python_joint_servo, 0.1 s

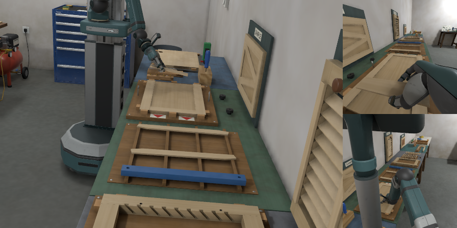R joints -45 50 102 -26 57, 508 496 106, -3 68 -74, 100 5 0, 25, tips 14 19 125, 15 74 125, 6 45 62. Torso joints 692. Base. Camera 2495 731 643, -92 -8 -37, -12 99 8
arm.servo_j([-0.781, 0.875, 1.784, -0.461, 0.991])
arm.gripper.move(0.025)
arm.move_thumb(0.014, 0.019, 0.125)
arm.move_index(0.015, 0.074, 0.125)
arm.move_middle(0.006, 0.045, 0.062)
torso.move(0.692)
base.move(0.000, 0.000, 0.000)

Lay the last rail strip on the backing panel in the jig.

arm.servo_j([-0.803, 0.885, 1.779, -0.469, 0.983])
arm.gripper.move(0.010)
arm.move_thumb(0.015, 0.031, 0.123)
arm.move_index(0.017, 0.062, 0.123)
